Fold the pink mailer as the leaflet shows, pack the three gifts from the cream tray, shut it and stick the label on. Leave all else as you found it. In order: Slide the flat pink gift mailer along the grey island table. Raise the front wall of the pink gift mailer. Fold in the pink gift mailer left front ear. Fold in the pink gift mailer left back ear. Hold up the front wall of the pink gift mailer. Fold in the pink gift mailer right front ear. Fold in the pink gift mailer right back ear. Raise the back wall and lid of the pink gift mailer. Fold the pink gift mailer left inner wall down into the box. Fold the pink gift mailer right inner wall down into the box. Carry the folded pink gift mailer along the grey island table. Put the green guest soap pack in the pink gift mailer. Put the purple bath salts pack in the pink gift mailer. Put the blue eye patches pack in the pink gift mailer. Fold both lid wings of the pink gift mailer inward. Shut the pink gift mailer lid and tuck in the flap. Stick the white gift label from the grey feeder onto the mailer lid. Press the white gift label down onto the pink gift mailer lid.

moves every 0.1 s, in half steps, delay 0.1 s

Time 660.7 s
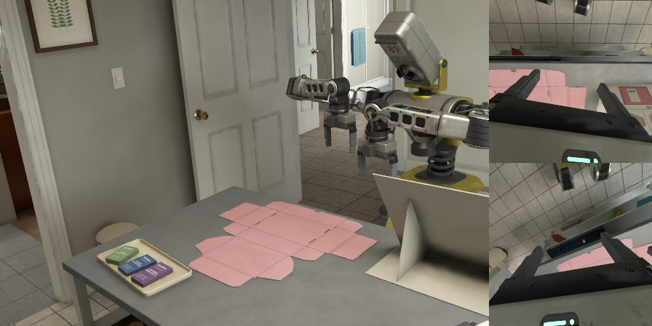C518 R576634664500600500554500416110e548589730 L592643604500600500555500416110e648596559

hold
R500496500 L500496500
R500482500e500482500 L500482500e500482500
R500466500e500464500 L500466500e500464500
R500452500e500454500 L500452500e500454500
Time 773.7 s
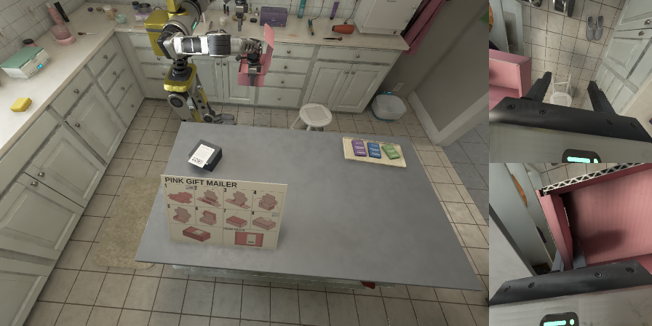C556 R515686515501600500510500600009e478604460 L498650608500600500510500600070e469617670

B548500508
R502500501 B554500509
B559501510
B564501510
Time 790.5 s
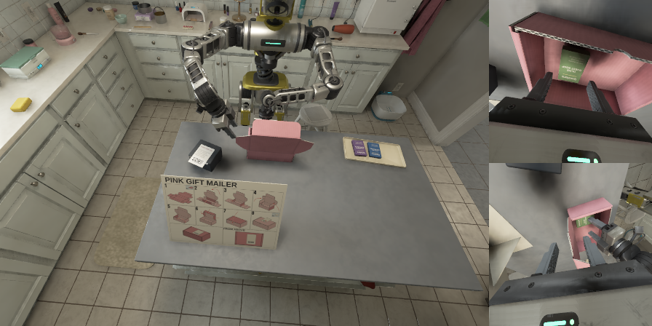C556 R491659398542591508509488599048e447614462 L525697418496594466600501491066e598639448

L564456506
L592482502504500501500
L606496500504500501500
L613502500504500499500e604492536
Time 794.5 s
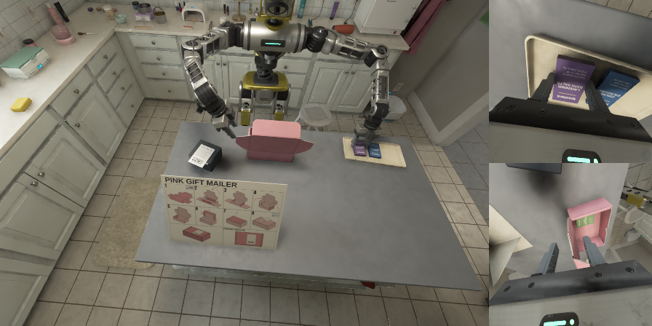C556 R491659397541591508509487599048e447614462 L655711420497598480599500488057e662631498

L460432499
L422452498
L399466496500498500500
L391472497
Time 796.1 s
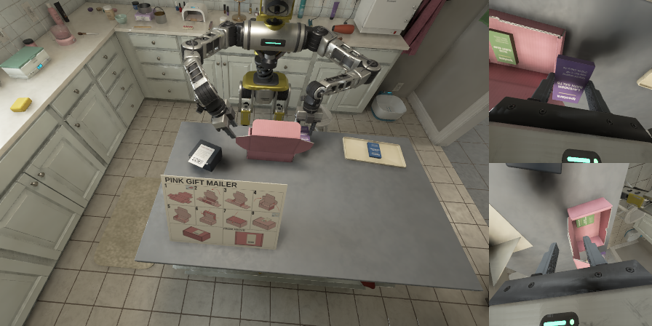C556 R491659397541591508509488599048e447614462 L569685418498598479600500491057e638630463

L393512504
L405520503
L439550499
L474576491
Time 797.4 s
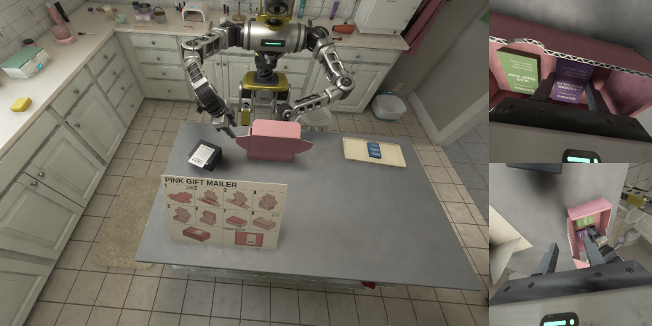C556 R491659398542591508509487599048e447614462 L546713416498598479600500491057e613644452

hold
hold
hold
L501476504
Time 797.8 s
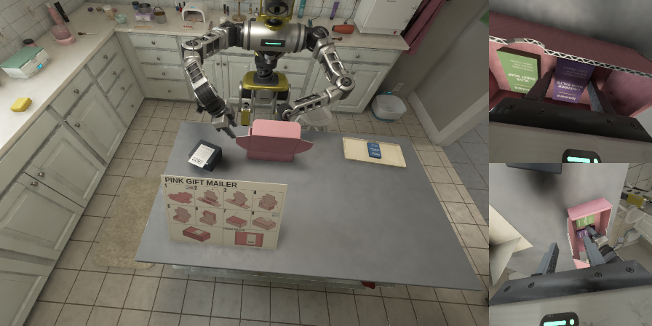C556 R491659398542591508509488599048e447614462 L546713416498598479600500491069e613644452

L502434508
L501404512
L501396512e513448494
L517414509502500499504e518452499
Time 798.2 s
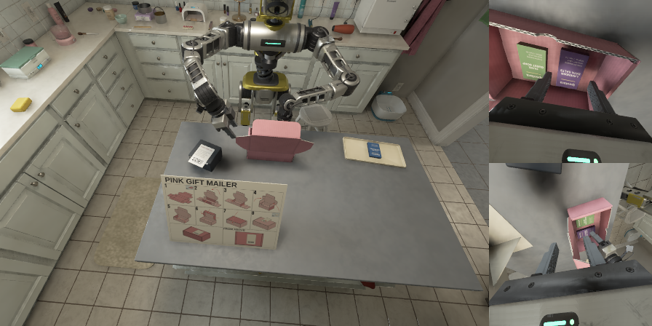C556 R491659398542591508509488599048e447614462 L546698418497598479600501491069e615638452

L547442505
L580468502500502500500
L601488497
L609500495500502500500
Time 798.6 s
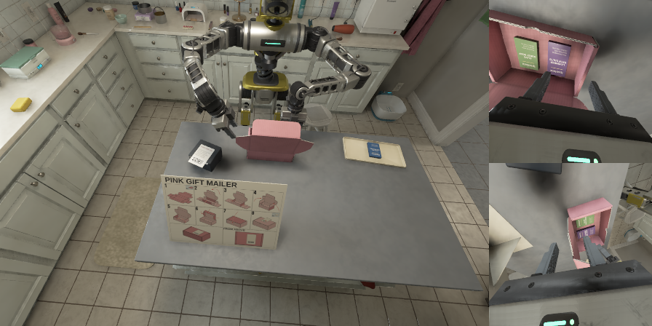C556 R491659397542591508509487599048e447614462 L558686419497598479599501490073e625631455

L612504496501504498500
L612502496e574488560
L612500496500502500500
L613500496500504500500
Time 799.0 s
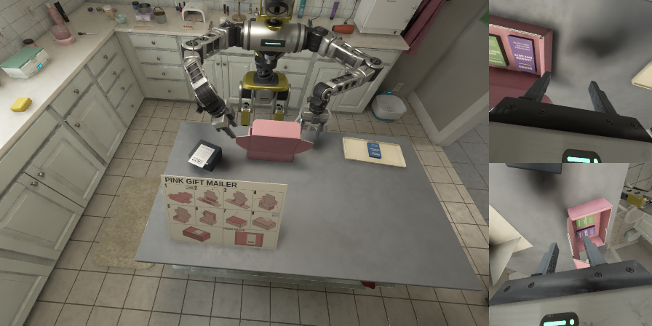C556 R491659397542591508509487599048e447614462 L583686418498598479599500488073e643630467

L613502496
L611502494500502500500
L611502494500502500500
L613502496500502500500
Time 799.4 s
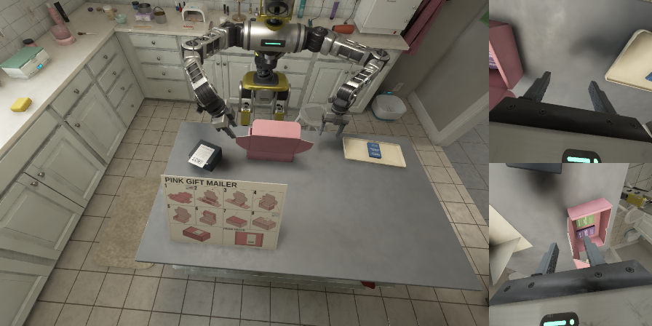C556 R491659397542591508509487599048e447614462 L607687418496598479599500486073e655629482

L613502496502504499500
L613500494
L611500494499502498500
L612502496499502498500
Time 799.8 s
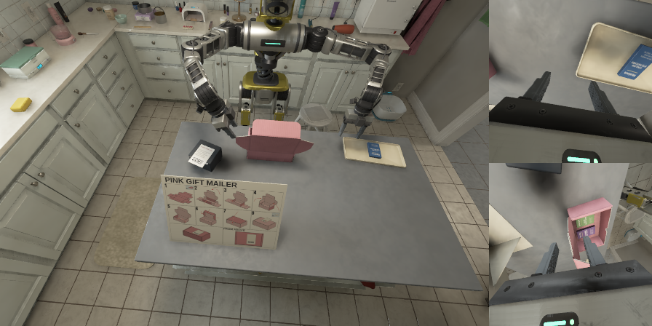C556 R491659397542591508509488599048e447614462 L632687417496598480599501483073e661628493

L613502496500504500500
L613500494
L613500496499502498500e504494505
L605506496499504498500e499494498
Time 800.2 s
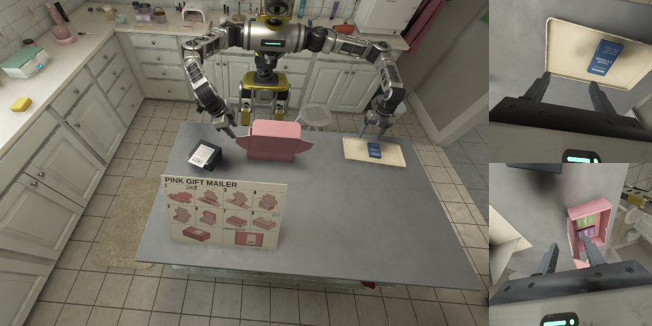C556 R491659398542591508509488599048e447614462 L657687416495598480598501481073e663627499

L593514496
L568534497
L535556498
L512556499
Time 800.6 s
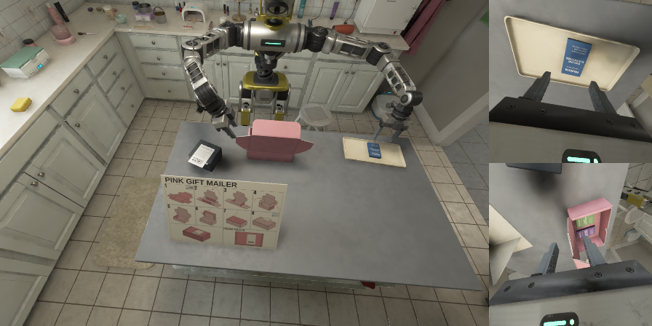C556 R491659397541591508509488599048e447614462 L674693415495598480598500480073e662628497

L502532499
L500510500
hold
hold
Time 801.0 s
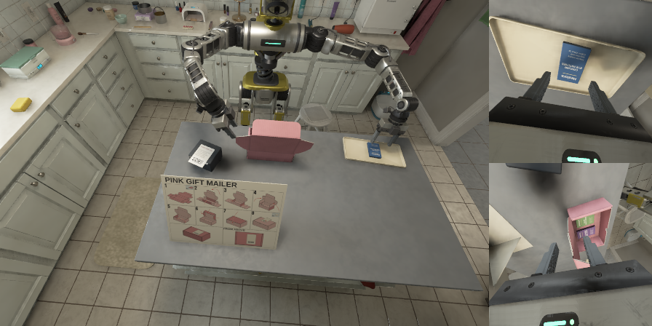C556 R491659398542591508509488599048e447614462 L675699415496598480598500480073e661630495

L499530502500502500500
L499558504500504500500
L499566504
L501554502500500500493
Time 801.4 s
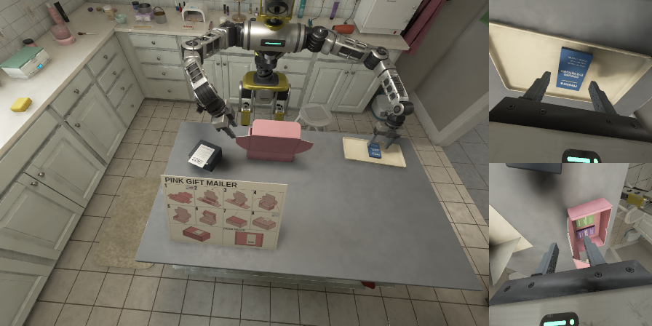C556 R491659398541591508509488599048e447614462 L675707416495598480598500478073e661631494

L500532500
hold
L500500500500500500493
hold
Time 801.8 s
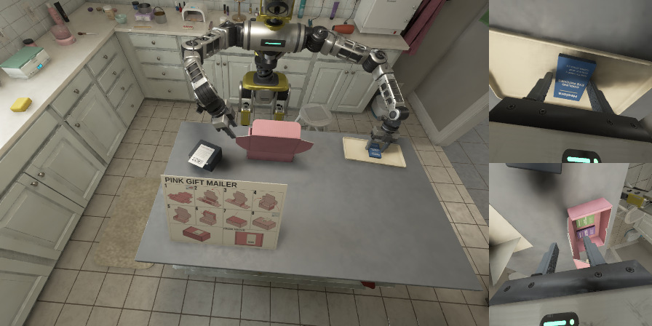C556 R491659397541591508509488599048e447614462 L675713416495598480598500478059e660634492

L500500500500500500493
hold
hold
L500494500500500500493
L498462501500500500493
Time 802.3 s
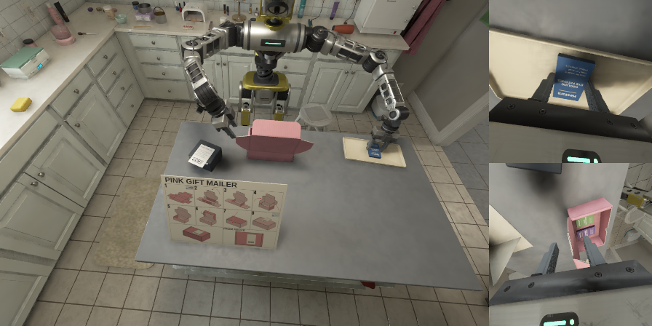C556 R491659398542591508509488599048e447614462 L675712416495598480598500478057e660634492

L489432499
L456434500
L421456500500498500500
L398472499500496500500
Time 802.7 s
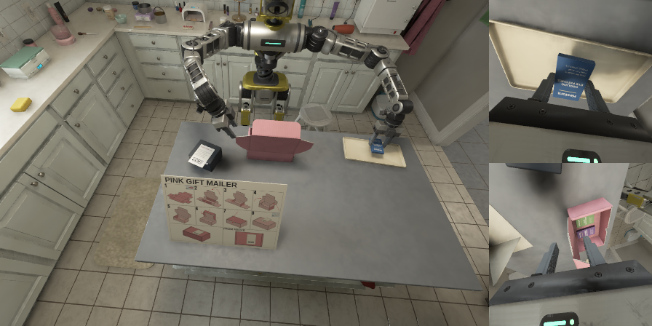C556 R491659398542591508509488599048e447614462 L671702416496598480598500478056e662630496

L387478500500494500500e502488499
L383478499501494502500
L381478500501496502500
L384480501501496502500
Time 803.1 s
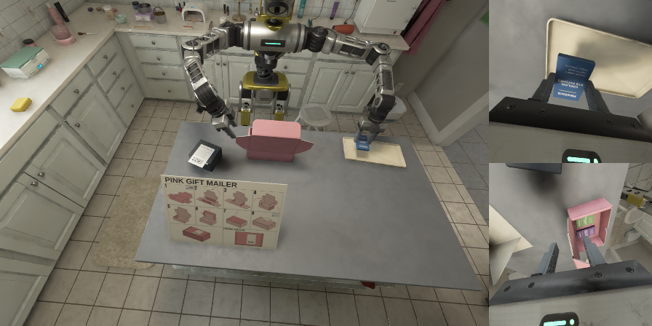C556 R491659398541591508509487599048e447614462 L647696416497598479598499482056e662628496

L384480501500494500500
L383478499500494500500
L383478499501496502500
L385480500501496502500e469494443
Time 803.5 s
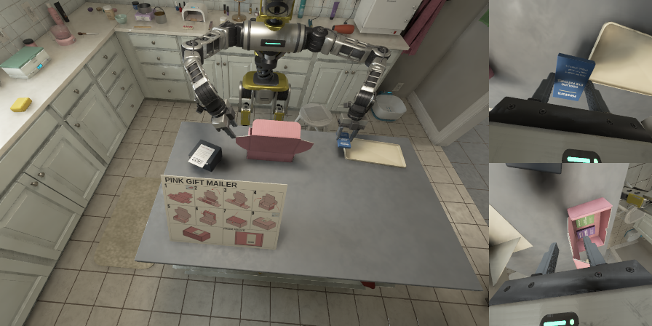C556 R491659398541591508509488599048e447614462 L622691415498598479599499486056e659629489

L385480500500496500500
L383478499500494500500
L384482501
L384486503500498500500
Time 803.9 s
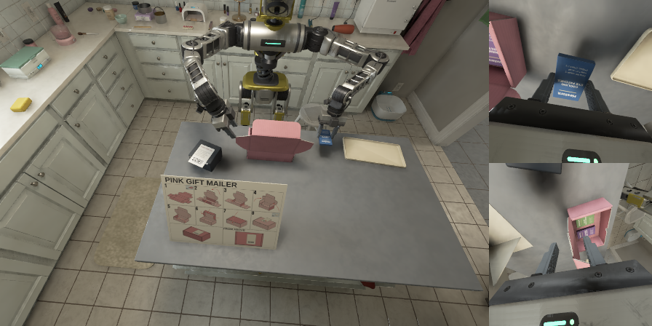C556 R491659398541591508509488599048e447614462 L596687415498598479599500489056e650629475

L385492505500498500500
L383498507e426500438
L382504510e419502443
L384506509e409506447
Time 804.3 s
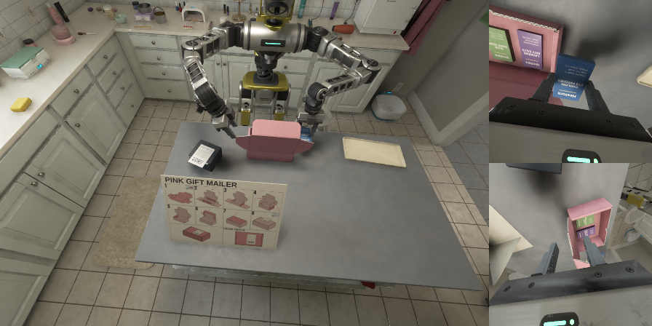C556 R491659397541591508509488599048e447614462 L571685416499598480600500491056e635629461

L390512507e412510457
L419536501499500502500e431520472
L455562495e457534488
L482582489e474542497
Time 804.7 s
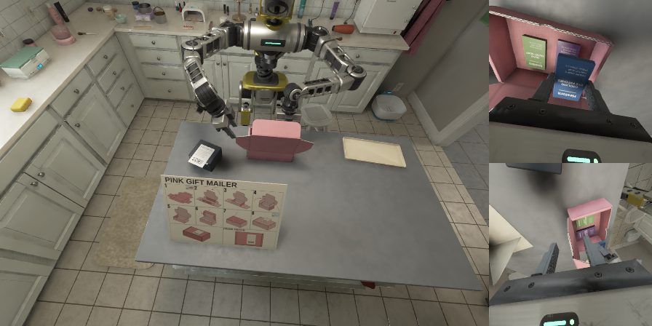C556 R490659398541591508509487599048e447614462 L548689418499598479600500491056e617632452

L494588485e482540501
L499574490
L501548496
L502524499
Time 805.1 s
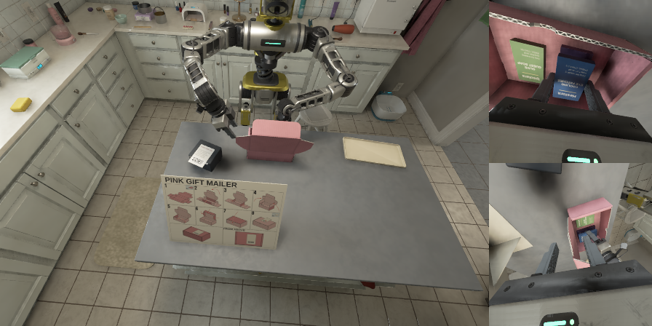C556 R491659397541591508509488599048e447614462 L545706415498598479600500491056e613640452

hold
hold
L501500502500500500512
hold
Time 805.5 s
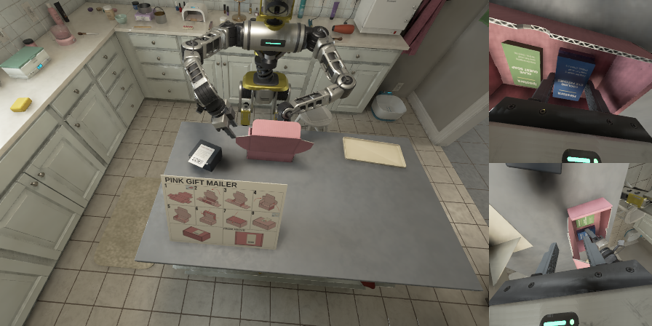C556 R491659398542591508509488599048e447614462 L546709415498598479600500491056e613642452

L500500500
hold
L500494500
L500458506
L501418510
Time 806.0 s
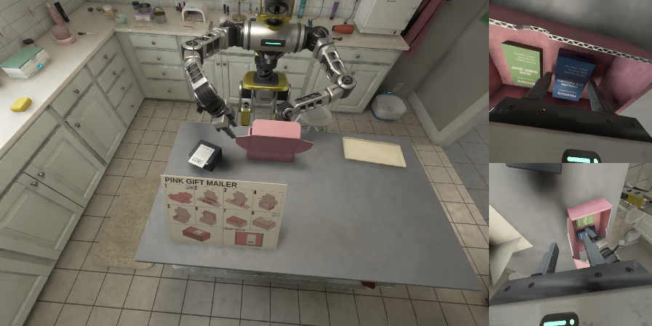C556 R491659397542591508509487599048e447614462 L546709415498598479600500491068e613641452

L506402513
L514408513e518452499
L546438507e541464511
L578466502e566480526
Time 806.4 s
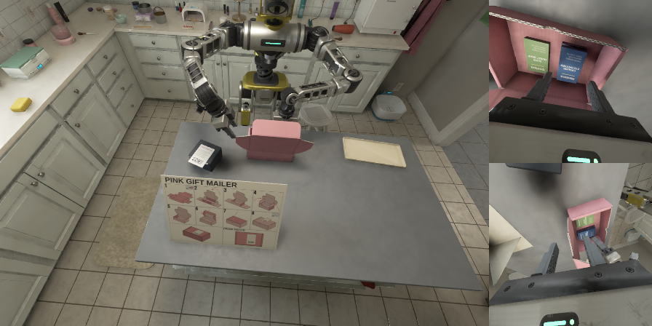C556 R491659398542591508509487599048e447614462 L547690418498598479600501491068e617633452

L598484498e578488538
L597486496500504500476
L574474495502532501500
L545460491503562503500
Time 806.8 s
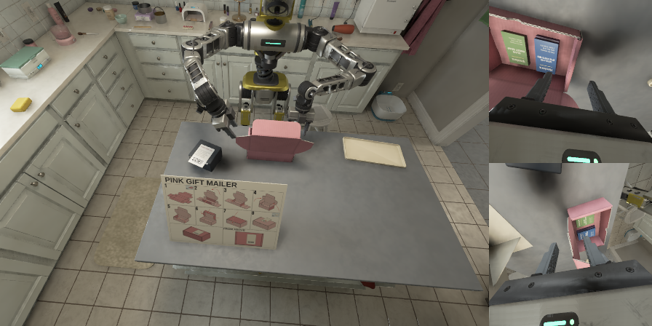C556 R491659398542591508509487599048e447614462 L566684418497598479599501490064e633629459

L528450488502578506500
L519444488502584506500
L516442489502586506500
L515444487502588506500
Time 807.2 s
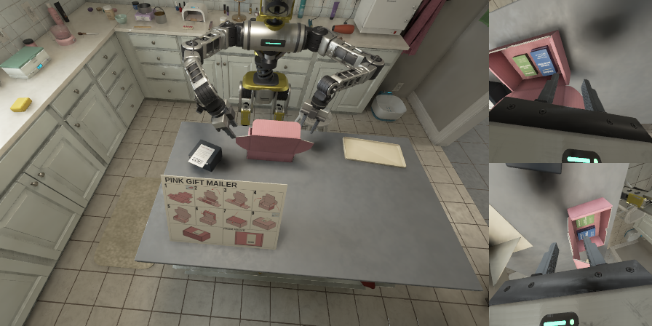C556 R491659398542591508509488599048e447614462 L573674416484598486580505440044e641626465

Re500502500 L515446481502586508500e489482491
L512452471503580510500e475480480
L505468446504562513500
R500500500500500500497 L498484421505546517500
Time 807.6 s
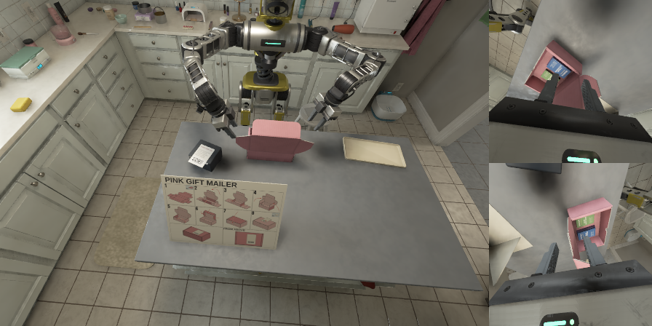C556 R491659398541591508509488599048e447614462 L577662411473596501529509405044e639623463

R499502498502500499497 L494496423505534515500
R499502496504500499500 L493498435502524514500
R499500496504498499500 L496498443501520512500
R501500498504498501500 L497498455502516508500
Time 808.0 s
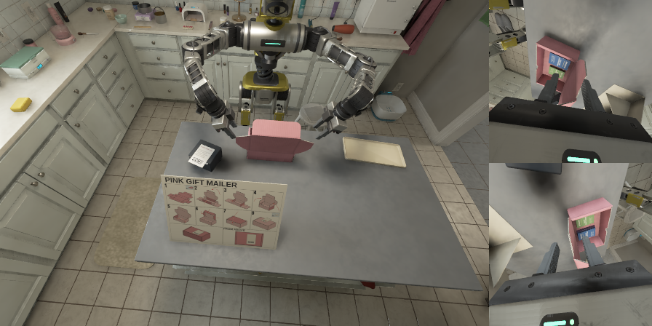C556 R490659397542590509509486599045e448615462 L576660396463592514501515401044e624622454

L498500473501510504500
R500500500
L501500498
hold
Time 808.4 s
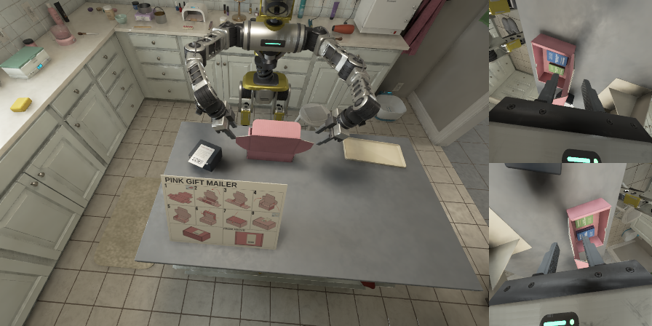C556 R490660397541590511508484598045e450615460 L576659390460590518491516402044e612621450

hold
hold
R511522501e499502502 L492522502498500501500
R522544504498502499500 L483544505
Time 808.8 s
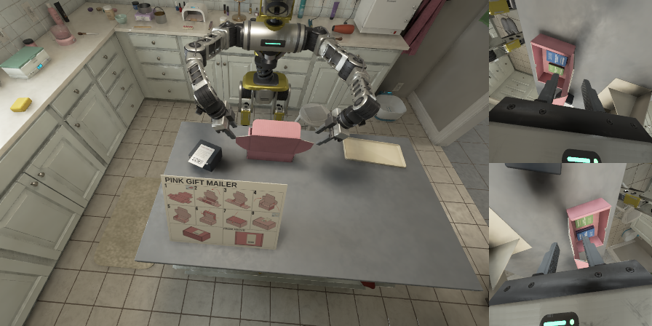C556 R490659397541590511508484598045e450615460 L575659390461590518492516402044e612621450

R526552505 L479554506498502501500
R522548504498500501460 L481548506498502501460
R513528502498500501460 L489528505498500501460
R505510503500500500472 L496510501498500501460
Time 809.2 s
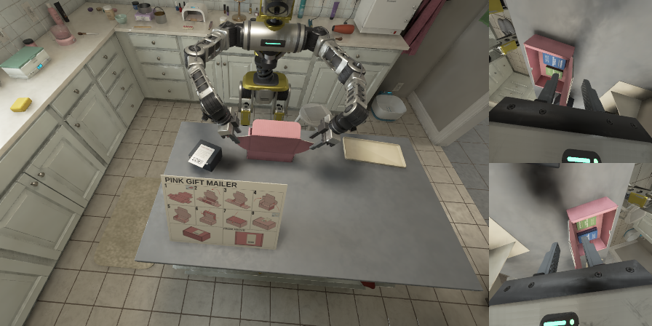C556 R495669397542590510509486599028e449618461 L571669391461590517491514401044e614627450

R500500500 L498500501500500500485
R500502500498504501500 L498500501499496498500
R503500510497524503500 L499500511497478497500
R504500522493544506500 L499498523494458495500e576502530
